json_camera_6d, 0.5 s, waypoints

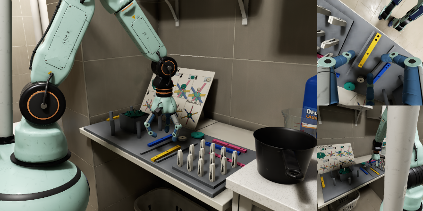R 22 107 993, 1 96 27, -71 -18 67, 64, tips 0 -48 147, 31 18 138, -31 18 138. Base. Camera 479, -2 -96 -28
{"arm": {"position": [0.022, 0.107, 0.993], "rotation": [-0.699, 0.205, -0.685, -0.715, -0.183, 0.675], "gripper": 0.064, "thumb": [0.000, -0.048, 0.147], "index": [0.031, 0.018, 0.138], "middle": [-0.031, 0.018, 0.138]}, "base": [0.000, 0.000, 0.000]}

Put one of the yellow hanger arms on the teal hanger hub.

{"arm": {"position": [0.024, 0.160, 1.012], "rotation": [-0.695, 0.215, -0.686, -0.718, -0.179, 0.672], "gripper": 0.032, "thumb": [0.000, -0.027, 0.133], "index": [0.019, 0.012, 0.132], "middle": [-0.019, 0.012, 0.132]}, "base": [0.000, 0.000, 0.000]}
